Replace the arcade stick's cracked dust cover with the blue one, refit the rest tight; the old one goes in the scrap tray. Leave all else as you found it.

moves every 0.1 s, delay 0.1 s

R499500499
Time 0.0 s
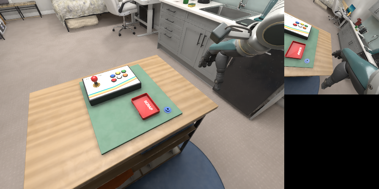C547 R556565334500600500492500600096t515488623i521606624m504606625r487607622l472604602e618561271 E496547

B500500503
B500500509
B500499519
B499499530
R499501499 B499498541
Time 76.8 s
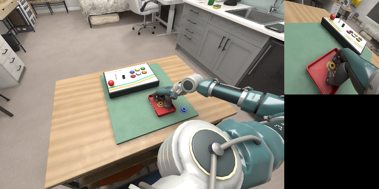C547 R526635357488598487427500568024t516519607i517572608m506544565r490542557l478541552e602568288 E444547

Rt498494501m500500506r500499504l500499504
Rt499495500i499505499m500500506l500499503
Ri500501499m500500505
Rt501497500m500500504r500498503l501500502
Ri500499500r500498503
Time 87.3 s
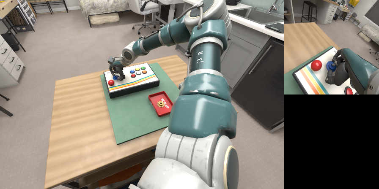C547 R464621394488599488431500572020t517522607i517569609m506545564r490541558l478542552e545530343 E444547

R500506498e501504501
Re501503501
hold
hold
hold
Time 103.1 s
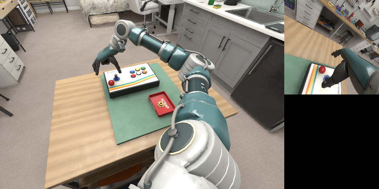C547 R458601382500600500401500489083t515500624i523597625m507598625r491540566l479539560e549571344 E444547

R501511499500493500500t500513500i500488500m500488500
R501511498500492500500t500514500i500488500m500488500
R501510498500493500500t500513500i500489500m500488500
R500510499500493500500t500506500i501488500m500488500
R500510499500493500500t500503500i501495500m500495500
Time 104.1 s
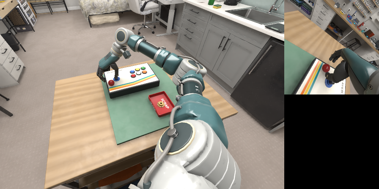C547 R458610382500600500405500468041t515520624i523576625m507576625r490540565l478539559e544576344 E444547

R501511499t500498500i500500501m500499500l500500501
R501511499t500499500r500500501
R501510498i500501500
R500509498
R500509498
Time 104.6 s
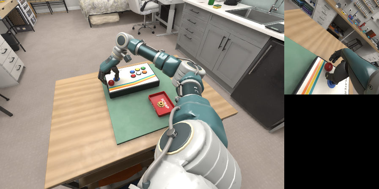C547 R459615382500600500406499467042t515518624i524576626m507575625r490540566l478539559e545578344 E444547

hold
hold
R500500499
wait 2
Rt500504500i500495500m500496500
hold
Rt500504500i500495500m500496500
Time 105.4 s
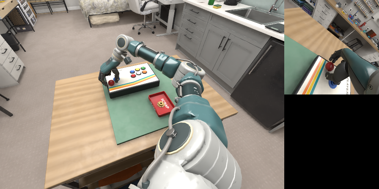C547 R458617382500600500406500467039t515520624i524573625m507573625r490540566l478539559e544578344 E444547

Rt500504500i500495500m500496500
Ri500495500m500496500
Rt500503500i500495500m500496500
Rt500499500i500500499m500496500
Rm500496500
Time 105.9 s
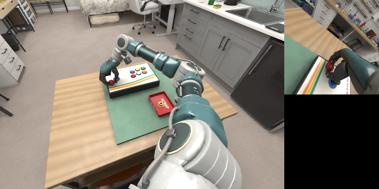C547 R458617382500600500406499467030t515523624i524568626m506567625r490540566l478539559e544578344 E444547

Rt500499500i500501500m500496500
Rt500506499i500496500m500499500
Rt501512498i499494499m500499499r500500497l501500497
Rt500509498i499496499m500500499
R501497498500499500500t501508499m500498499r500500497
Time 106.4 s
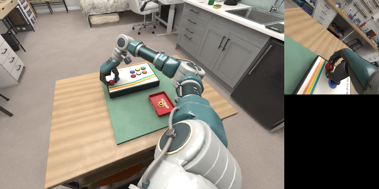C547 R458617382500600500406499467028t515524624i524567625m507567625r490540564l479539557e544578344 E444547

R501490498500497500500t501509499i500495499m500496499r500500497l501501498
R501484499500493500500i500494499l501501498
R501482500501488500500t501510498i499493499m499495498r500500497l500500498
R501482503501483500500m499495498r500500497l500500498
R503483505500481499500t501511497l500500498
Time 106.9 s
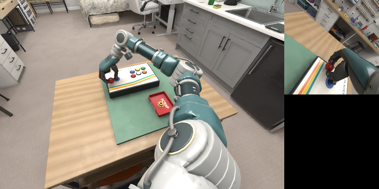C547 R459611382499600500410500456027t515524624i524567626m506566625r490540560l479540555e539577345 E444547

R504485508500481499500r500501497l500501498
R505486509500482500500l500501498
R505488511500482500500t501512497i499492498m500495498
R506491513500482500500r500501499l500501499
R506494514500481500500t501513497m500494498l500501499
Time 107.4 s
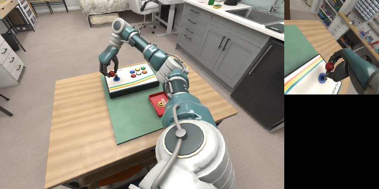C547 R461603388500600500431499427027t515524624i524567626m506566625r490541557l478541552e525574348 E444547

R506497515501481500500t501514497r500502499
R506500512501483499500
R504505508500486499500i499491498e469476500
R503507504500490500500e479480499
hold
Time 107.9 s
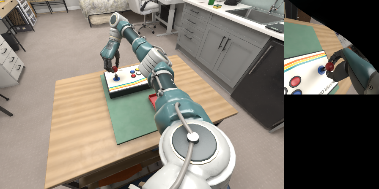C547 R463604394500600499452499412027t515524624i524567626m506566625r490542556l478542551e510565348 E444547

R502501498501499500500
hold
hold
hold
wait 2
R501500496
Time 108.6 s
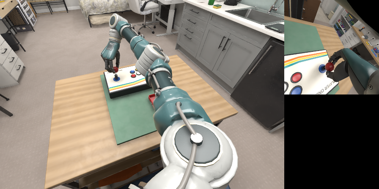C547 R464604395500600500454500411027t515524624i524567626m506566625r490542556l478542551e510565348 E444547

hold
hold
hold
R501501497
R501502497
R501503496
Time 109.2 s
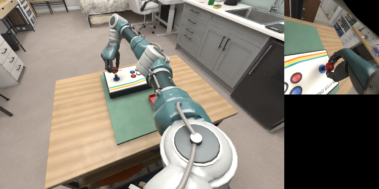C547 R464605395500600500454500411027t515524624i524567626m506566625r490542556l478542551e511565348 E444547

R501503496
R500504496
R500504497
R500504497
R501504497
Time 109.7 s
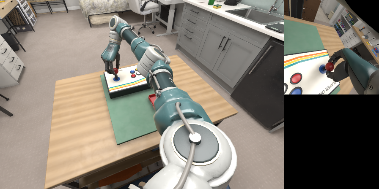C547 R464607394500600500454500411027t515524624i524567626m506566625r490542556l478542551e512566348 E444547

R501504497
R501505498
R500505498
R500505498
R501498498
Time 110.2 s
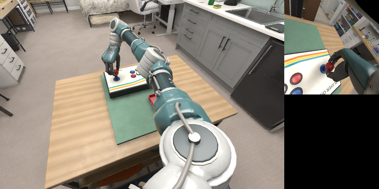C547 R463608394500600500454500411027t515525624i524567626m506566625r490542556l478542551e511567349 E444547

R501498498
hold
hold
hold
hold
R501500498501522500500
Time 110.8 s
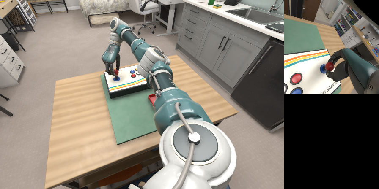C547 R464608394500600500453500412027t515525624i524567626m506566625r490542556l478542551e512567348 E444547

R501500498501543500500
R502499498501556501500
R501499498500557501500e569503492
R500499498500557500500
R500499498500557500500
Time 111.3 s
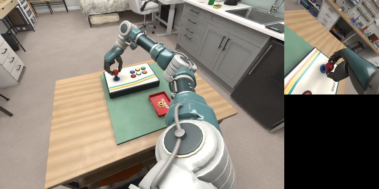C547 R464609394501600500401501485026t514525624i524567626m506566625r490542556l478542551e542572345 E444547

R500499498500554501500
R500499498501550501500
R500499498501548501500
R500499498500548501500
R500500498500549501500
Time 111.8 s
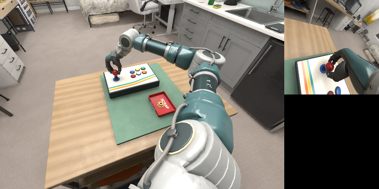C547 R464608394501600500419501558026t513525624i524567626m506566625r490542556l478542551e557564342 E444547

R500500498500552500500
R499500498500555500500
R499500498500557500500
R499500499500557499500e454523510
R500500499500557499500t505514497i498491497
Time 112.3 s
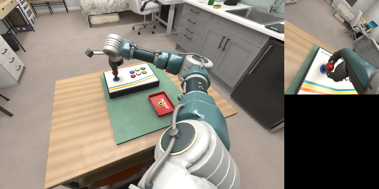C547 R464608394500600499507501600026t513524624i524566626m506565625r490542556l478542551e544573345 E444547

R499499499500554499500
R499500498501543499500
R499500498500533499500e466503502
R498500498500527500500e477482506
R498500498500526500500e481465509
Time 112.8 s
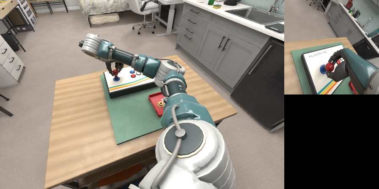C547 R464609394500600499562501578026t513524624i523566625m506566625r490542556l478542551e525576347 E444547

R499500498500527500500e482456509
R499500499499530500500e478456506
R499500499499532500500e475459503
R499501499500536500500t506514497
R499501499500545500500
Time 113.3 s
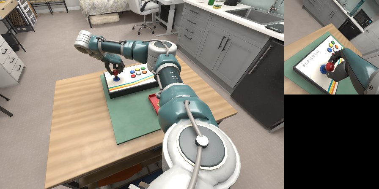C547 R464608395500600500593500537026t513524624i523566625m506566625r490542556l478542551e515558350 E444547

R499501499499552500500
R499501499499556500500e448472489
R499500499500549500500e455481487
R499499500501530500500
hold
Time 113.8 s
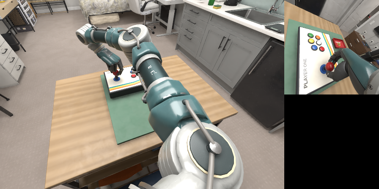C547 R464608395500600499592499460026t515525624i524568625m506566625r490542556l478542551e496548346 E444547

hold
hold
R500501500t503508498i499493498m500496499
R500501500501499501500t500501500i500499500m500499500
R500501500501497501500t500499500i500501500m500501500
R500501499500493500500t500498500i500501500m500501500
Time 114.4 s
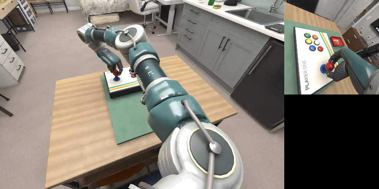C547 R464608395500600500592500460029t514524624i524569626m505568625r490542556l478542551e496548346 E444547

R500501499500476500500t501498500i500502500m500502500
R500500499500458500500t500497500i500502500m500502500e525481505
R501500498501447501500t500496500i500505500m501505500r500499502l500499502
R501500498500444500500t500496500m501505499r500499504l501498503e538480504
R501500498500444500500m501504500r500497505l501498506
